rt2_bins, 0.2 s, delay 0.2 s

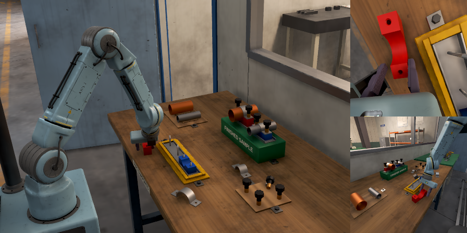R 460 220 29, 9 44 -89, 98 -21 0, 47. Base. Camera 102 -1126 774, 30 86 -41, 93 -35 -6

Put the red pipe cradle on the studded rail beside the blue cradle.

0 128 128 128 128 128 128 229 128 128 128
